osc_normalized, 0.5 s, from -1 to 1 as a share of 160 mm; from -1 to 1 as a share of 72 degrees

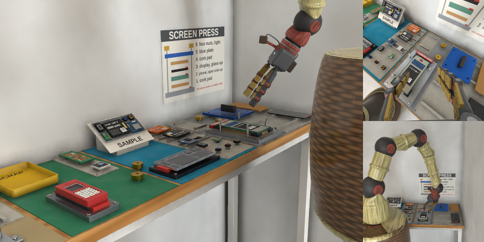R 515 -299 107, 51 25 -83, 54 -84 8, 82. Base. Camera -94 852 366, 60 -76 -25, -79 -61 -2

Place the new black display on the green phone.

[-0.075, -0.440, -0.002, -0.125, 0.094, 0.623, -0.25, 0.000, 0.000, 0.000]
